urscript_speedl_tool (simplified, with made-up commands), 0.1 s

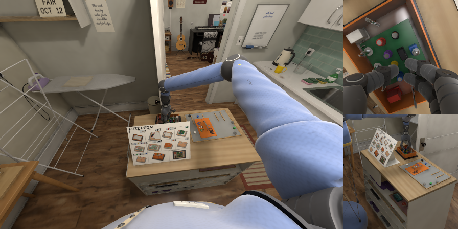R -46 798 691, 1 100 2, -49 2 -87, 10, tips 0 -15 175, 15 17 178, -15 17 178. Base. Camera 864, 0 73 69, 100 0 0

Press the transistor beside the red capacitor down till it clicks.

speedl(in_tool([0.000, 0.000, 0.000, 0.00, 0.00, 0.00]), a=5)
rq_move(225)
set_thumb([0.000, 0.000, 0.000])
set_index([0.000, 0.000, 0.000])
set_middle([0.000, 0.000, 0.000])
set_base([0.000, 0.000, 0.00])
